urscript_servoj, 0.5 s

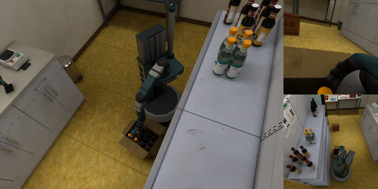R joints 71 106 73 -50 37, 262 -488 280, 45 -18 -88, -17 -98 11, 43, tips 15 18 124, 21 76 125, 4 75 125. Torso joints 444. Base. Camera 900 -599 2104, -49 21 -85, 53 84 -10
servoj([1.2399, 1.8562, 1.2722, -0.8745, 0.6472])
rq_move(141)
set_thumb([0.015, 0.018, 0.124])
set_index([0.021, 0.076, 0.125])
set_middle([0.004, 0.075, 0.125])
set_torso([0.444])
set_base([0.000, 0.000, 0.0000])

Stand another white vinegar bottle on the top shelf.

servoj([1.2413, 1.9533, 1.1461, -0.8649, 0.6936])
set_thumb([0.015, 0.017, 0.124])
set_middle([0.004, 0.076, 0.125])
set_base([0.000, 0.000, 0.0001])
